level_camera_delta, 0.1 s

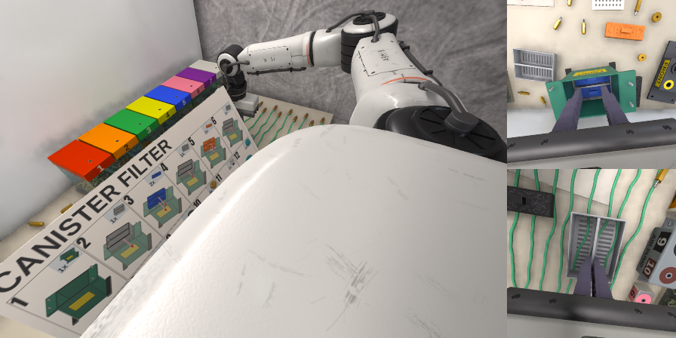R -52 485 560, 0 100 1, -95 0 33, 4. L -548 345 55, 0 100 0, -29 0 -96, 40. Base. Head -60 49. Camera 512, 0 75 66, 100 0 0

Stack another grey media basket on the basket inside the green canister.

R500496501500501500496 L500498500 B500500500
